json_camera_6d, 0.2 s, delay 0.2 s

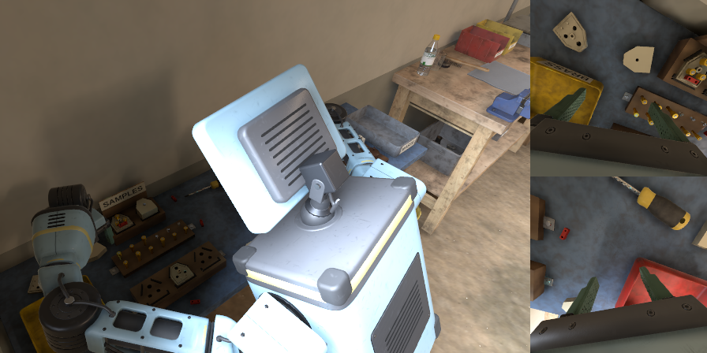R -88 55 1240, -9 73 68, 26 -64 72, 72. L -471 207 1014, -7 73 68, 60 -51 61, 110. Base. Camera 973, 7 -73 -68
{"right": {"position": [-0.088, 0.055, 1.240], "rotation": [-0.961, -0.242, 0.133, 0.262, -0.642, 0.720], "gripper": 0.072}, "left": {"position": [-0.471, 0.207, 1.014], "rotation": [-0.794, -0.454, 0.405, 0.604, -0.511, 0.611], "gripper": 0.110}, "base": [0.000, 0.000, 0.000]}

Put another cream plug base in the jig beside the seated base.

{"right": {"position": [-0.042, -0.006, 1.309], "rotation": [-0.993, -0.114, -0.001, 0.077, -0.675, 0.733], "gripper": 0.072}, "left": {"position": [-0.471, 0.208, 1.014], "rotation": [-0.794, -0.453, 0.406, 0.604, -0.511, 0.612], "gripper": 0.110}, "base": [0.000, 0.000, 0.000]}
